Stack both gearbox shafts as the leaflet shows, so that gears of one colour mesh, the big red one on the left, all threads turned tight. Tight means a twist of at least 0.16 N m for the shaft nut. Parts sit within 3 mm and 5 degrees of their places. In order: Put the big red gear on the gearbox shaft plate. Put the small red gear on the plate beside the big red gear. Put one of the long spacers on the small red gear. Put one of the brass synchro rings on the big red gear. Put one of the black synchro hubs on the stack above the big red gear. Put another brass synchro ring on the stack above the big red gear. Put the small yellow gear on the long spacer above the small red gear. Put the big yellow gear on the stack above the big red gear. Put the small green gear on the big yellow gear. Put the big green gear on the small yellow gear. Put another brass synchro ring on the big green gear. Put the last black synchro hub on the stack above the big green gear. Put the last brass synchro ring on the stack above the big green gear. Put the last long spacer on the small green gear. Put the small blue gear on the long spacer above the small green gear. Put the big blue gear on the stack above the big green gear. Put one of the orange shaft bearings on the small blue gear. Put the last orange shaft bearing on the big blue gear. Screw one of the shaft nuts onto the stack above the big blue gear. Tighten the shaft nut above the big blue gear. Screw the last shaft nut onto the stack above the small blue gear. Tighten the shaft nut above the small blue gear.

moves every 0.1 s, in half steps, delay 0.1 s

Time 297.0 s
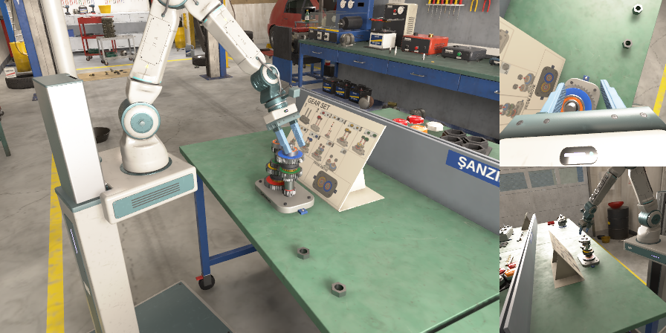C526 R534611500534587465429500430060e452500528

R515528392510526509500
R518534393510524509500
R519536395512524508500
R518536398512526508500
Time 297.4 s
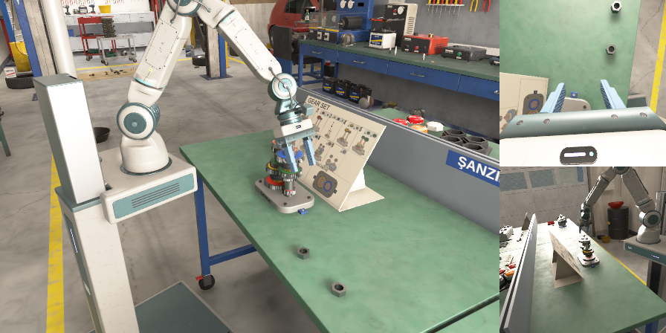C526 R537617478523592467417500444060e463506517

R516538399512526508490
R517542400512526508500
R517542400513526505500
R517544400515528504500
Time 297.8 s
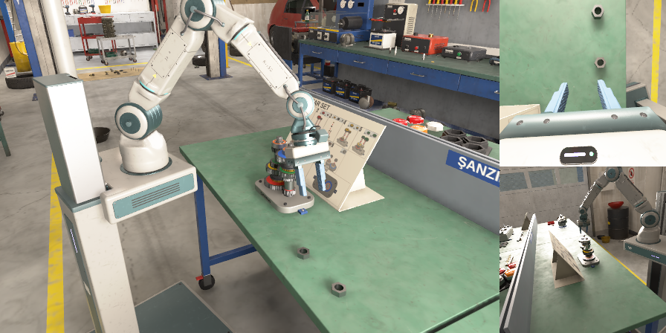C526 R541626458511596473408499460050e474516502

R517546400515528504500
R518548402515530504500
R517548407516530502500
R516550409516532502500
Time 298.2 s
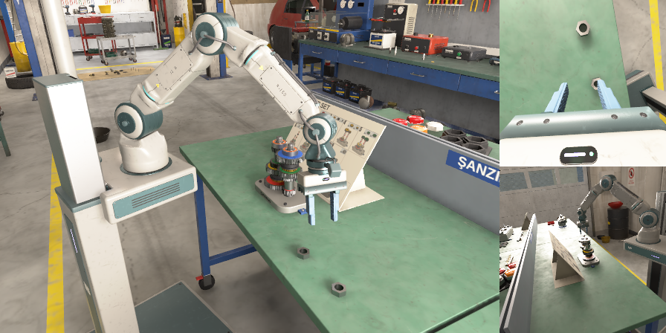C526 R544635437503598482402500480050e481531485

R516552409518532501500
R516550418518532501500
R516546427517530499500
R512534449513524499500
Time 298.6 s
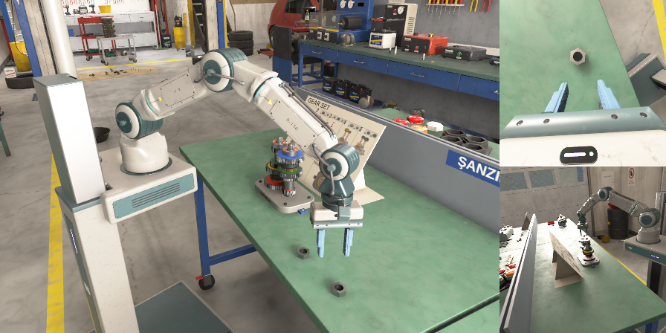C526 R548646420499600495400500503050e485551470

R507522466508516499500
R504510485504508498500
hold
hold
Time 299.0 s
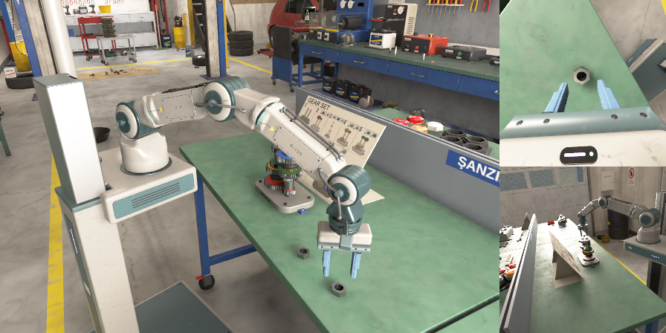C526 R549650414500600500401500513050e486559465

hold
R501514497
R501532493500502500500
R501546493500504500500
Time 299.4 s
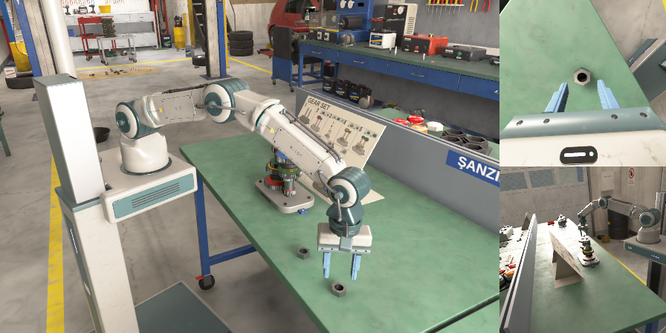C526 R549653413500600500401500514050e486562465

R500546496
R500536500
R500524500
R500510500
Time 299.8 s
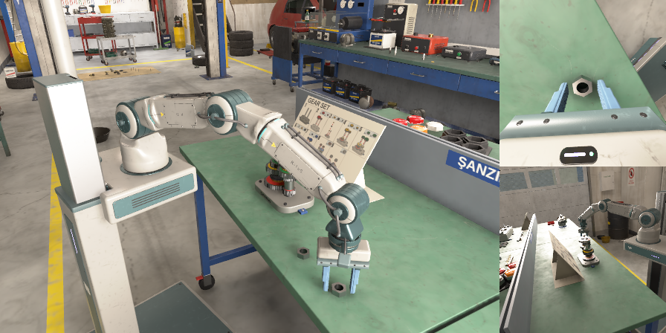C526 R549661412500600500401500515050e487567464

hold
hold
hold
R500500500500500500470
hold
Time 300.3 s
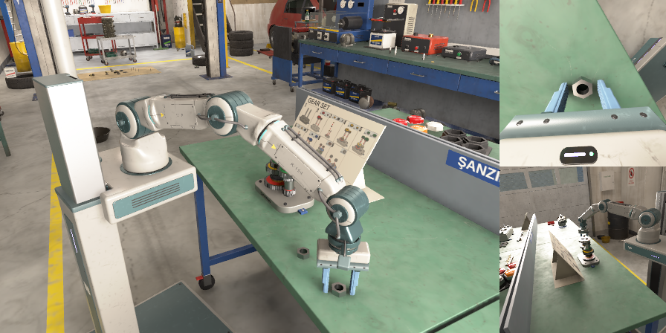C526 R549661412500600500401500515050e487567464

hold
hold
hold
hold
R500480504
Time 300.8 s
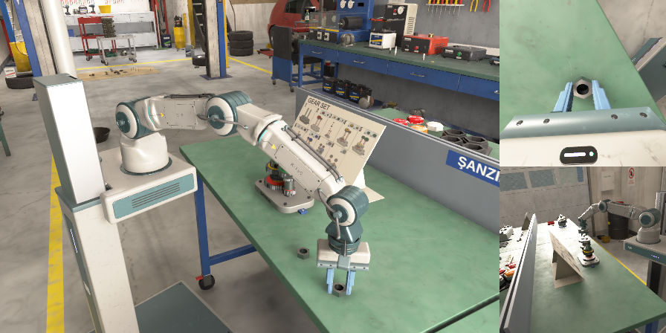C526 R549661412500600500401500515031e487567464

R499458512
R494434536
R489424560e494402544
R486420576500502500500
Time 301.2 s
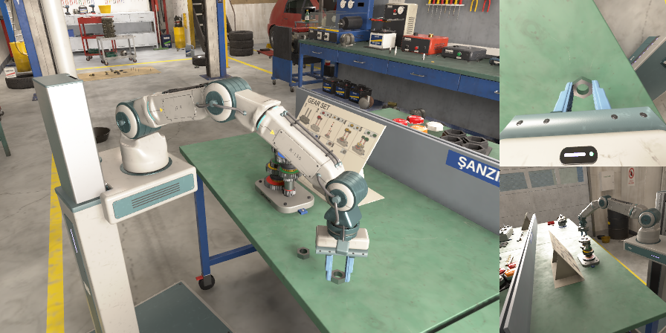C526 R548650419500600500401500515031e486554469

R485424583
R482428587
R484430591
R483434595
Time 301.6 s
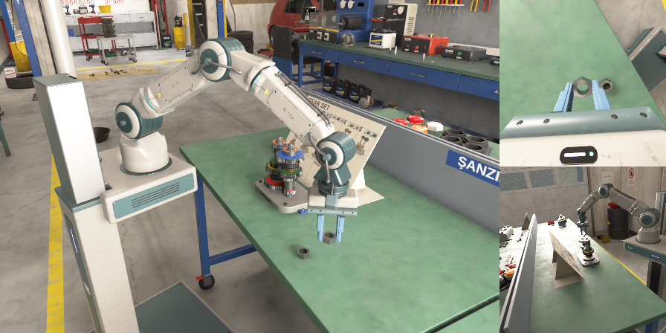C526 R545635437501600500401501516031e481533481

R483438595
R482440596
R482442596501502502500
R483446600
